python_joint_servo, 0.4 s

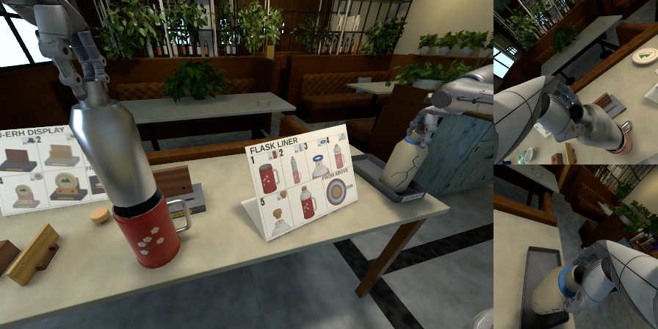R joints 88 102 -93 79 88 -55 35, 576 -780 229, 0 0 -100, 82 -58 0, 74, tips 11 6 134, 26 96 136, 7 96 135, -11 43 71. L joints 133 72 -83 119 104 -86 75, 524 147 460, 0 0 -100, -100 2 0, 35, tips 14 -25 134, 26 -76 136, 6 -76 135, -11 -47 60. Torso joints 621. Base. Camera 141 -25 520, 81 -21 -55, -25 -97 0
right.servo_j([1.536, 1.781, -1.615, 1.372, 1.532, -0.965, 0.604])
right.gripper.move(0.074)
right.move_thumb(0.011, 0.006, 0.134)
right.move_index(0.026, 0.096, 0.136)
right.move_middle(0.007, 0.096, 0.135)
right.move_ring(-0.011, 0.043, 0.071)
left.servo_j([2.318, 1.263, -1.444, 2.082, 1.808, -1.493, 1.306])
left.gripper.move(0.035)
left.move_thumb(0.014, -0.025, 0.134)
left.move_index(0.026, -0.076, 0.136)
left.move_middle(0.006, -0.076, 0.135)
left.move_ring(-0.011, -0.047, 0.060)
torso.move(0.621)
base.move(0.000, 0.000, 0.000)

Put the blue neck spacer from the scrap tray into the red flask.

right.move_thumb(0.012, 0.006, 0.134)
right.move_index(0.025, 0.096, 0.136)
right.move_ring(-0.011, 0.043, 0.070)
left.servo_j([2.290, 1.276, -1.451, 2.133, 1.778, -1.467, 1.337])
left.gripper.move(0.020)
left.move_thumb(0.015, -0.056, 0.124)
left.move_index(0.024, -0.058, 0.131)
left.move_middle(0.006, -0.062, 0.130)
